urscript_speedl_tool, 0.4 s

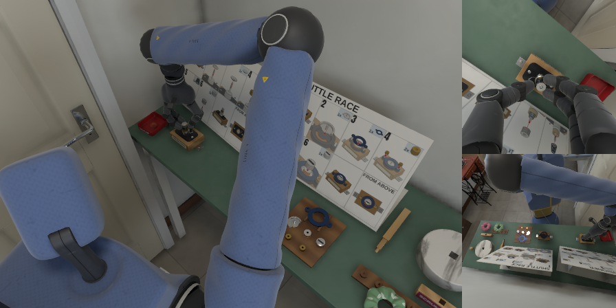R -215 845 879, 0 100 0, -97 0 24, 15, tips 0 -20 175, 15 17 177, -15 18 177. Base. Camera 930, -5 76 65, 100 6 0

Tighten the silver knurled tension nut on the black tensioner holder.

speedl(in_tool([-0.004, 0.002, 0.000, 0.01, 0.00, -0.58]), a=5)
rq_move(218)
set_thumb([0.000, -0.021, 0.009])
set_index([0.000, 0.021, 0.006])
set_middle([0.000, 0.020, 0.006])
set_base([0.000, 0.000, 0.000])
